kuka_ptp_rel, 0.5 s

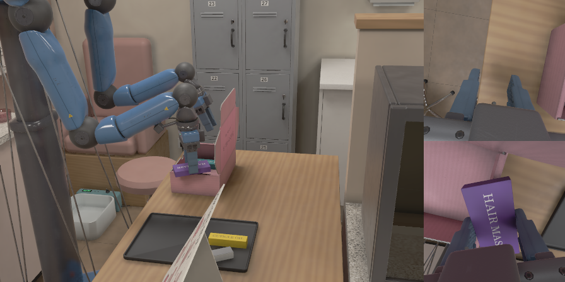R joints -14 10 105 0 -113 -11, 478 -115 108, 3 0 -100, 43 -90 1, 54. L joints 8 -9 122 4 -89 -8, 455 252 103, 41 -1 -91, -2 -100 0, 40. Torso joints 796. Base. Camera 857 -1396 730, -22 90 -38, 97 22 -3

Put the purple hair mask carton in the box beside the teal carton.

R: PTP_REL {A1 -12.62, A2 8.68, A3 -12.17, A4 0.29, A5 1.87, A6 32.74}
R: GRIP(51.6)
L: PTP_REL {A1 0.04, A2 -0.06, A3 0.08, A4 0.02, A5 0.00, A6 -0.03}
